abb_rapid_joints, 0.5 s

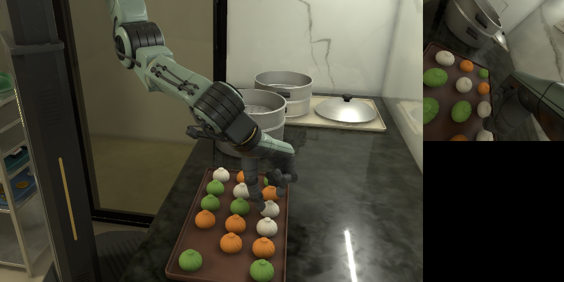R joints 89 33 56 39 -87 -110, 219 -597 865, 6 -23 -97, 97 26 0, 30, tips 20 23 149, 19 90 150, 8 52 89, -13 48 79. Torso joints 740. Base. Camera -247 -1131 1336, 46 77 -44, 86 -52 0
MoveAbsJ [88.9,33.2,55.9,39.1,-87.1,-109.8], vmax, fine, tool0;
g_MoveTo 29.6;
Set_thumb [19.6,22.6,148.7];
Set_index [19.4,90.3,150.4];
Set_middle [7.8,52.3,89.3];
Set_ring [-13.3,48.5,79.4];
Set_torso [739.8];
Set_base [0.0,0.0,0.0];

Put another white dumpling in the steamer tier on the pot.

MoveAbsJ [88.9,33.9,50.4,39.4,-83.3,-112.8], vmax, fine, tool0;
g_MoveTo 29.7;
Set_thumb [19.7,22.7,148.8];
Set_index [19.2,90.1,150.4];
Set_middle [7.4,52.7,88.8];
Set_ring [-13.3,48.5,79.5];
